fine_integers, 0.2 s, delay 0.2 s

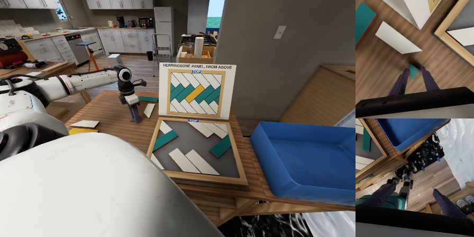R 300 -223 308, 0 0 -100, 0 -100 0, 128. L 315 597 30, 0 0 -100, -9 -100 0, 44. Base. Head 46 42. Camera 128 60 493, 52 53 -67, 72 -70 0
29990,-22262,30829,-31411,6,-9,12800,31533,59692,3039,31367,-1469,-2,4422,0,0,0,7996,7327

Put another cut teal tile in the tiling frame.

29984,-22266,30829,-31410,6,-9,12800,31526,59695,3142,31371,-1380,0,44,0,0,2,7992,7327
